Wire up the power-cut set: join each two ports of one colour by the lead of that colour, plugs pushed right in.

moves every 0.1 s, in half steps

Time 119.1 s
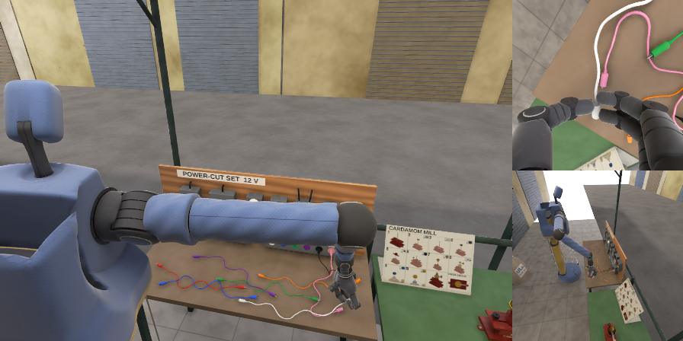C527 R599777490518598508456501590004t500484659i515507661m485513660e559616410

R460410507508468488500i500494497m500494497
R454404508510464487500t500507496e484432448
R447398508512458487500e478428440
R440396511516454485500t500508496i500493496m500493497
R435396511519452484500
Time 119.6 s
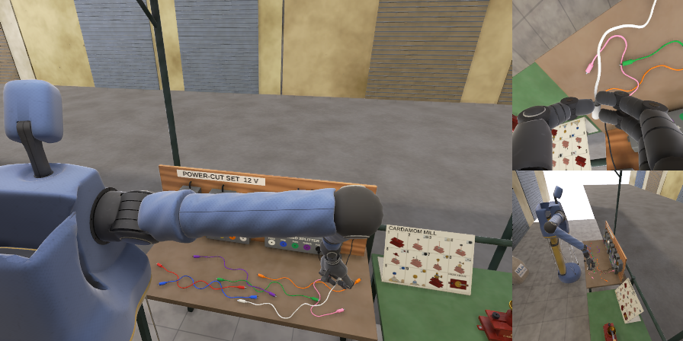C527 R585751493525593527426501567003t500484659i515507660m485513661e554595395

R431398515524450484500t500509495m500492496
R429398516526448485500
R427396516530450488500e454440428
R427396516532454489500
R424396515535456490500
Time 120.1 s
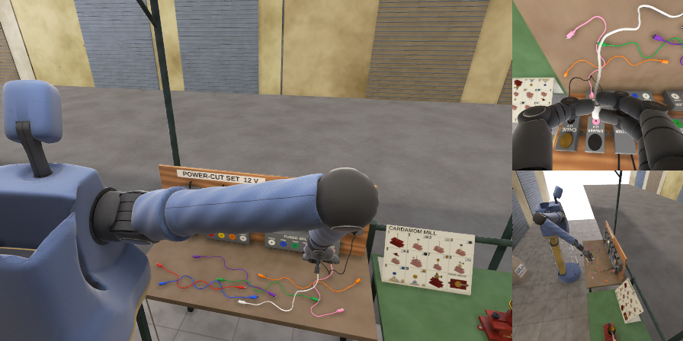C527 R566723498519579558404501529003t500484659i515507660m485513661e541575376

R424396515536458494500
R423396518538458498500
R420396521540460499500
R421398523539464502500e469508444
R419400524538464504500
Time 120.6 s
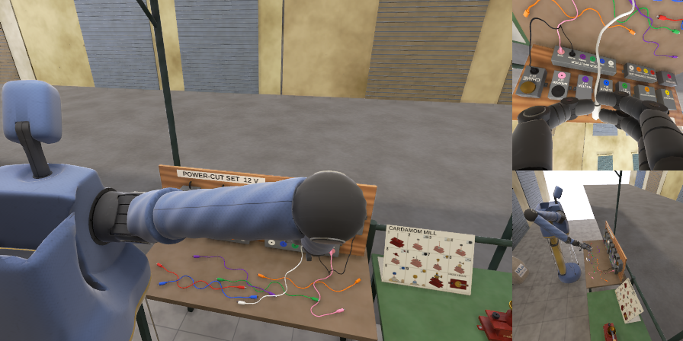C527 R544695504496555583400500495003t500484659i515507660m485513661e530568360

R416402527536464505500
R413404530535464506500
R411410531532464509500
R408416534526464511500
R403420539522462511500
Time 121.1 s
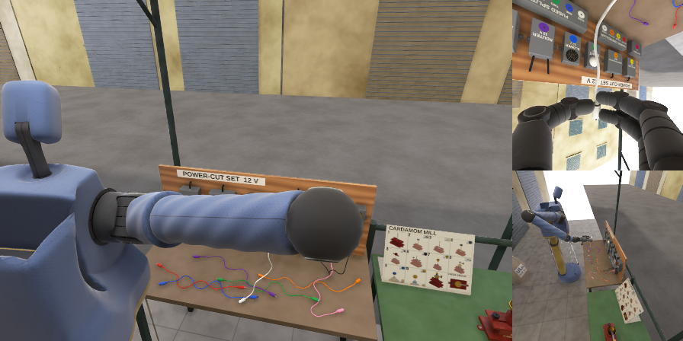C527 R522673511468532589406500466003t500484659i515507660m485513661e527571353

R400426540518460508500
R396432541514458507500
R391438546510458509500e543540539
R388446549507458508500
R386456550506460504500
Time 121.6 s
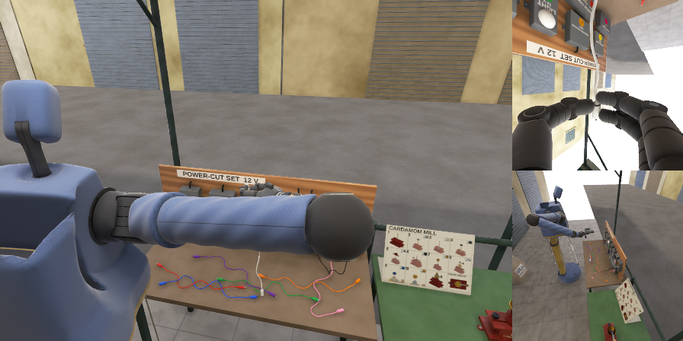C527 R490654523433519572427500432003t500484659i515507660m485513661e535578361

R382466549503462503500
R380474550501464502500
R387482547500468500500
R429490528500480500500
R473496509
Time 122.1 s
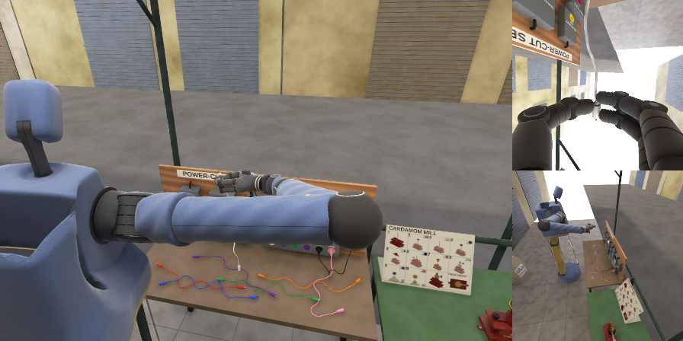C527 R466650534417518553446500416003t500484659i515506660m485513661e548591381

R496496495
hold
hold
hold
hold
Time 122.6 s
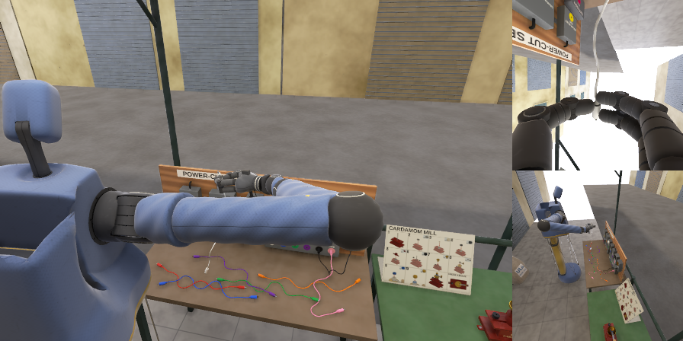C527 R465650533417518553446500416003t500484659i515506660m485513661e549591382

R498500501
hold
hold
hold
R452504519499490498500
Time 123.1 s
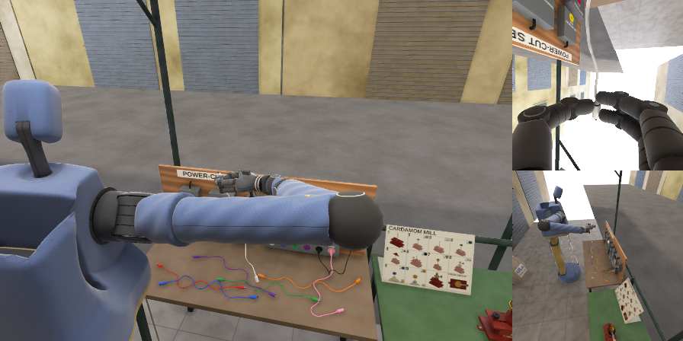C527 R466650534417518553446500416003t500484659i515506660m485513661e549591382

R410516540498480494500
R402534550494482491500
R418546548492488486500
R436558539491494482500
R450570531491500478500
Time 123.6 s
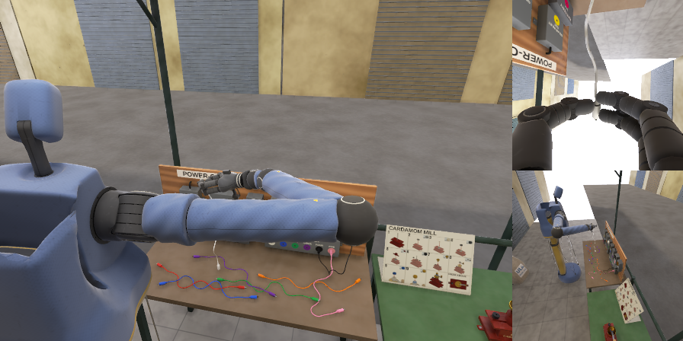C527 R444663546413530540458499409003t500484659i515506660m485513661e558610407

R467582526490506474500
R484592526486510471500
R505604524483516468500
R517612521480522467500
R528616517480528465500
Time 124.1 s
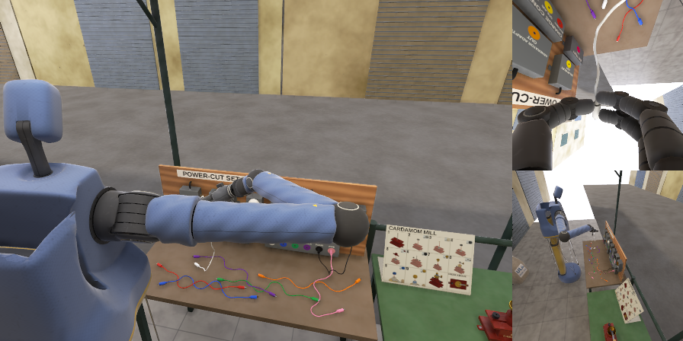C527 R444692553431557544446499416003t500484659i515506660m485513661e560624422

R536618514478530466500
R539616512477534468500
R539618512475538469500e494552561
R537616513474542472500e490560571
R536612516473544474500
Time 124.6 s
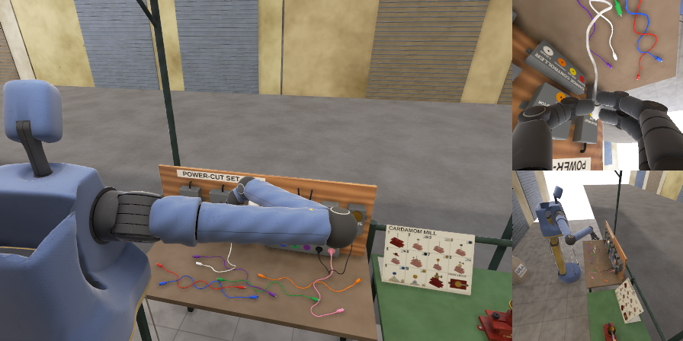C527 R456725558463581546421499439003t500484659i515506660m485513661e559639437

R533612513472546479500
R533610513471548481500
R532608515473550485500
R531604518473552487500
R530596520475550491500
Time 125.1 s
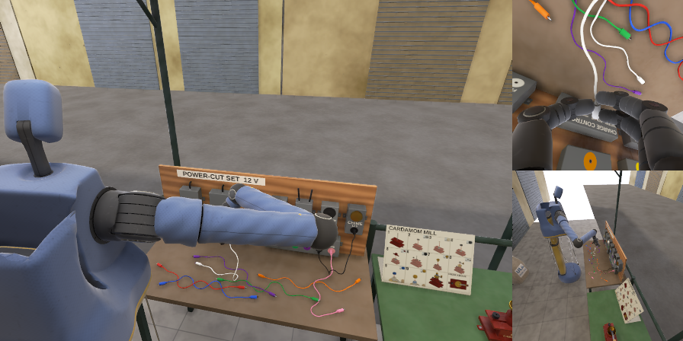C527 R466755562491594533402499478003t500484659i515506660m485513661e552659459

R527588526477546492500
R527578530481542495500e463546569
R523570532481538497500e468538560
R521560537487532499500e470534549
R520552539489526500500
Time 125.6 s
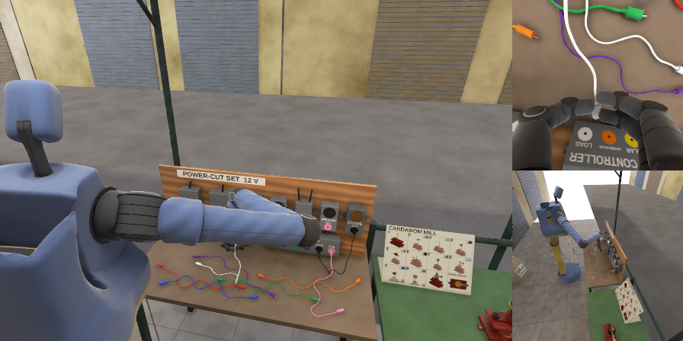C527 R473775571502598518401499512003t500484659i515506660m485513661e543672476

R517540538491520499500
R512530536493514499500e483506537
R509520533497508499500e488490535
R508512531500504500500e493490525
R505508524500502500500
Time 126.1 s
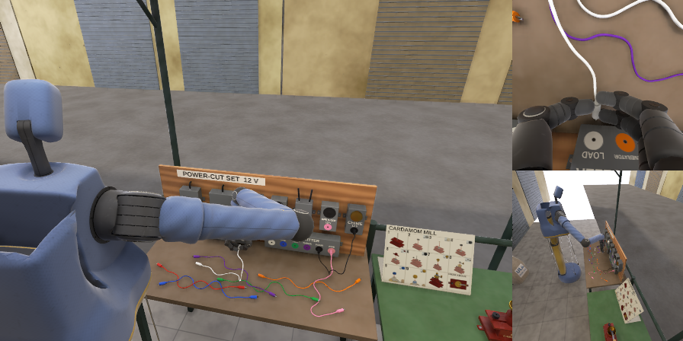C527 R477783579503599513402500521003t500484659i515506660m485513661e538673485

R504504520t500507496i500494497m500494497
R501502514
R502500510
hold
hold
hold
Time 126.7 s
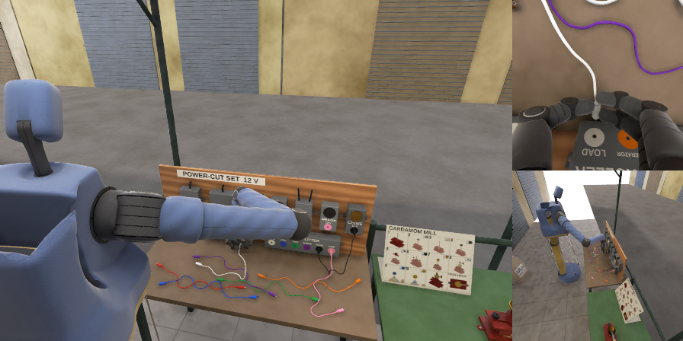C527 R478784583503599513402500522003t500484659i515506660m485513661e537674487

hold
hold
R499494496
hold
hold
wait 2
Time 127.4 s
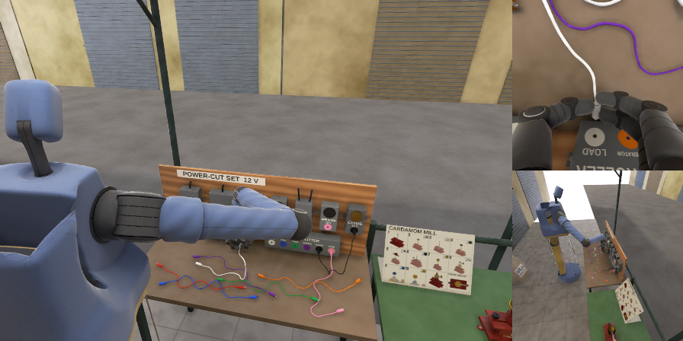C527 R478784583503599513402500522003t500484659i515506660m485513661e537674487

hold
hold
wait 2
R499496503
R499496507502502499500
R499496509
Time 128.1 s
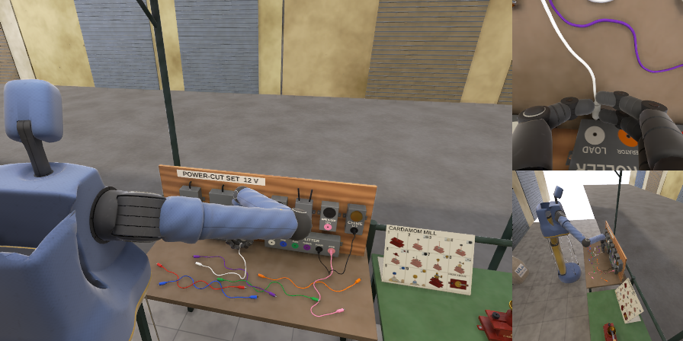C527 R478783584503599514403500522003t500484659i515506660m485513661e537674488

R499496509
R499496509
R499496509502500499500
R499494509
R499494509502502499500
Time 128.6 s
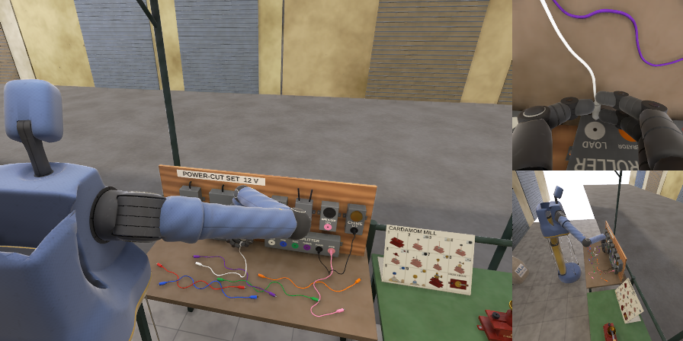C527 R478783587503599515403500523003t500484659i515506660m485513661e536674489

R499496509
R499496509
R499494509502500499500
R499494509
R501496508
